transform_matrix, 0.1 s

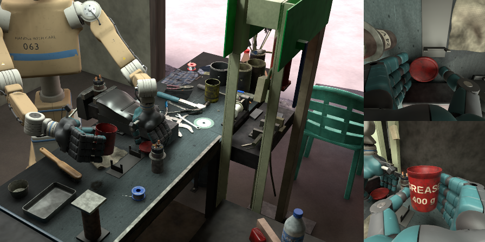R 748 219 178, 40 90 -18, 91 -38 15, 69, tips 0 -49 180, 43 46 183, 14 46 183, -14 46 183, -43 46 183. L 599 416 46, 0 0 -100, -70 -72 0, 79, tips 0 53 180, 43 -52 184, 14 -52 184, -14 -52 184, -43 -52 184. Camera 2074 192 1094, -82 21 -53, 23 97 2
right matrix: -0.071 0.913 0.402 0.748 0.224 -0.378 0.898 0.219 0.972 0.154 -0.178 0.178; gripper: 0.069; thumb: 0.000 -0.049 0.180; index: 0.043 0.046 0.183; middle: 0.014 0.046 0.183; ring: -0.014 0.046 0.183; little: -0.043 0.046 0.183
left matrix: 0.719 -0.695 0.004 0.599 -0.695 -0.719 0.002 0.416 0.002 -0.005 -1.000 0.046; gripper: 0.079; thumb: 0.000 0.053 0.180; index: 0.043 -0.052 0.184; middle: 0.014 -0.052 0.184; ring: -0.014 -0.052 0.184; little: -0.043 -0.052 0.184

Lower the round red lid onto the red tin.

right matrix: -0.071 0.913 0.402 0.748 0.224 -0.379 0.898 0.219 0.972 0.154 -0.178 0.178; gripper: 0.054; thumb: 0.000 -0.023 0.174; index: 0.043 0.032 0.181; middle: 0.014 0.032 0.181; ring: -0.014 0.032 0.181; little: -0.043 0.033 0.181
left matrix: 0.718 -0.696 0.003 0.599 -0.696 -0.718 0.001 0.415 0.002 -0.003 -1.000 0.049; gripper: 0.064; thumb: 0.000 0.048 0.180; index: 0.043 -0.050 0.184; middle: 0.014 -0.049 0.184; ring: -0.014 -0.049 0.184; little: -0.043 -0.049 0.184
